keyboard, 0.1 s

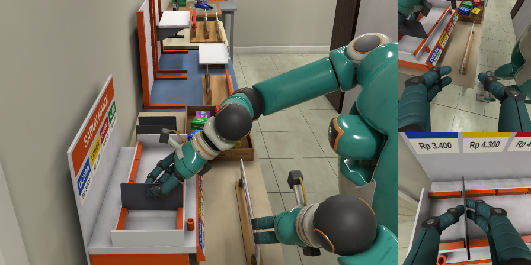R -104 506 700, -71 70 6, 3 -5 100, 0, tips 0 -7 144, 12 7 146, -12 7 146. L 140 479 547, -13 66 74, 98 -1 18, 49, tips 0 34 146, 12 -33 147, -12 -33 147. Base. Camera 683, 0 47 88, 100 1 0

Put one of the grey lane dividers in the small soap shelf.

R> f3
